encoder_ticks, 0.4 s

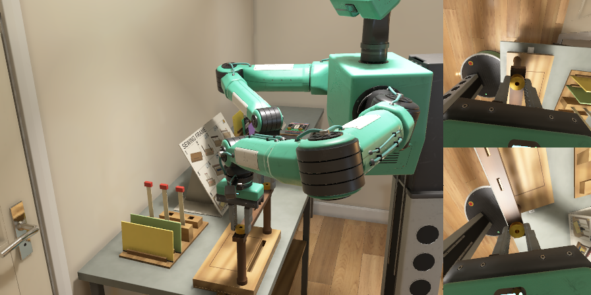R joints 89 16 -100 126 -97 82 47, 352 10 202, 0 0 -100, 90 -44 0, 28. L joints 103 61 -115 130 86 -75 -46, 433 268 203, 0 0 -100, 91 -40 0, 27. Torso joints 690. Base. Camera 424 1290 802, 5 -94 -35, -100 -4 -3
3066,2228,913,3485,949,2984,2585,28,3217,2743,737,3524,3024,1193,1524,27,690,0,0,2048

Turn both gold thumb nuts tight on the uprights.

3043,2231,935,3483,944,3006,3169,23,3226,2740,729,3521,3034,1195,931,23,689,0,0,2048
